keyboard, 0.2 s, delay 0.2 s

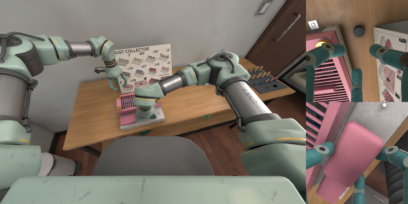R -43 509 302, -6 97 25, 24 26 -93, 59, tips 0 -44 146, 27 21 145, -27 21 145. L -221 457 489, 0 100 0, -56 0 83, 43, tips 0 30 147, 25 -15 147, -25 -15 147. Base. Head 0 52. Camera 588, 0 79 61, 100 0 0

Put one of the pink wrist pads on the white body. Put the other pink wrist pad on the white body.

R> x15 L> f1
